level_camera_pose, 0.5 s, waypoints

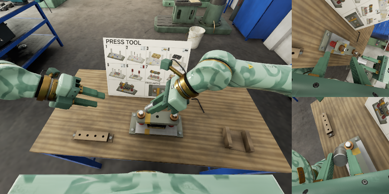R 26 348 212, -63 78 1, 24 18 95, 29. L -169 336 231, 70 68 21, 68 -73 12, 47. Base. Head 0 54. Camera 552, 0 81 59, 100 0 0
R507587303437578501524518595029 L458584308570568521568427512047 B500500500 E500500

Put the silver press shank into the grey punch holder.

R508589305456590500453477585000 L443587315546583531581474448047
